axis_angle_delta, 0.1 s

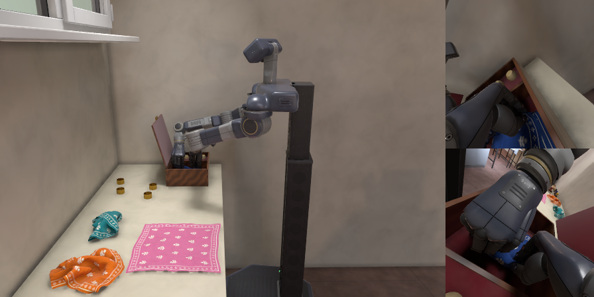R 527 -269 850, 0 0 -100, -15 99 0, 0, tips 17 34 123, 21 47 125, 4 44 124, -12 47 122, -27 49 109. L 426 -285 850, 0 0 -100, -15 99 0, 0, tips 15 -34 123, 21 -48 125, 3 -46 125, -13 -47 122, -28 -49 110. Base. Camera 42 1574 1542, 12 -95 -29, -99 -13 0

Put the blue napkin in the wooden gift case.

right position: 0.0 -0.1 -0.4; thumb: 0.2 3.1 -1.4; index: -0.2 -1.7 -0.9; middle: 0.1 -0.5 -0.4; ring: -0.1 0.2 0.0; little: 0.0 0.2 0.0
left position: 0.0 -0.1 -0.5; thumb: 0.3 -3.1 -1.4; index: -0.3 1.7 -0.9; middle: 0.2 0.7 -0.4; ring: 0.0 -0.3 0.0; little: 0.0 -0.2 0.0
base: 0.0 0.0 0.0
